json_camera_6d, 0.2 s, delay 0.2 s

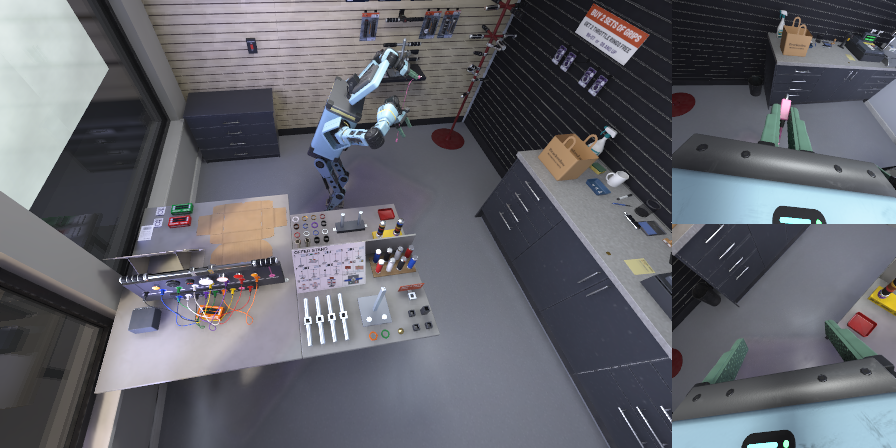R 466 -618 1860, 56 69 46, -47 72 -51, 108. L 548 -1004 1916, 87 39 29, -17 80 -57, 12. Base. Camera 1642, 3 -57 -82
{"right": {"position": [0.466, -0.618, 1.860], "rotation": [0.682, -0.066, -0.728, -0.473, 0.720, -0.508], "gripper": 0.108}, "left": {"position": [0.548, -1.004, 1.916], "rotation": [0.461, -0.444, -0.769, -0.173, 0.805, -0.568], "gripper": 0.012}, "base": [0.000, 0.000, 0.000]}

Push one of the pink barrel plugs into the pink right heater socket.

{"right": {"position": [0.467, -0.618, 1.860], "rotation": [0.682, -0.067, -0.728, -0.473, 0.719, -0.509], "gripper": 0.108}, "left": {"position": [0.548, -1.004, 1.916], "rotation": [0.461, -0.444, -0.768, -0.173, 0.804, -0.568], "gripper": 0.000}, "base": [0.006, 0.001, 0.000]}
